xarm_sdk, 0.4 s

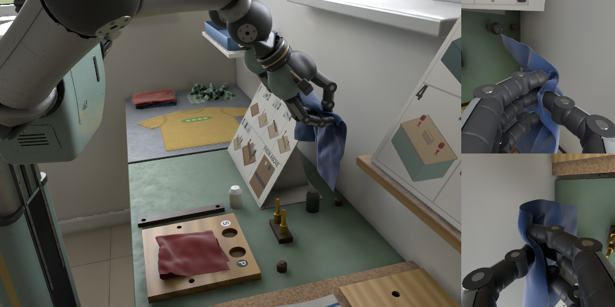R 621 -146 370, 60 13 -79, -77 -18 -61, 0, tips 0 -9 143, 23 -1 144, 0 9 147, -23 -4 144. L 588 15 377, 60 12 -79, 78 14 61, 0, tips 0 13 144, 23 0 145, 0 -5 147, -23 4 144. Base. Camera 435 -907 662, 0 90 -43, 100 -3 -6
right.set_servo_cartesian([621.5, -146.2, 370.2, -142.3, -0.2, -77.1])
right.set_gripper_position(0)
right.move_thumb(0.0, -8.5, 143.1)
right.move_index(23.0, -0.6, 144.5)
right.move_middle(0.0, 9.0, 146.7)
right.move_ring(-23.0, -4.4, 144.2)
left.set_servo_cartesian([588.3, 15.0, 376.8, 142.3, -0.6, 101.0])
left.set_gripper_position(1)
left.move_thumb(0.0, 12.5, 143.8)
left.move_index(23.0, -0.3, 144.8)
left.move_middle(0.0, -5.4, 147.0)
left.move_ring(-23.0, 4.4, 144.3)
base.move(0.0, 0.0, 0.0)

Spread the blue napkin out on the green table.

right.set_servo_cartesian([623.2, -147.7, 369.1, -142.3, -0.2, -77.1])
right.move_thumb(0.0, -2.7, 140.4)
right.move_index(23.0, -0.9, 144.4)
right.move_middle(0.0, 2.7, 144.6)
right.move_ring(-23.0, -5.2, 143.8)
left.set_servo_cartesian([590.2, 13.6, 376.1, 142.4, -0.7, 101.0])
left.set_gripper_position(0)
left.move_thumb(0.0, 5.4, 140.5)
left.move_index(23.0, 0.7, 144.4)
left.move_middle(0.0, 2.5, 143.8)
left.move_ring(-23.0, 5.0, 144.0)
base.move(-21.9, 15.9, 0.0)
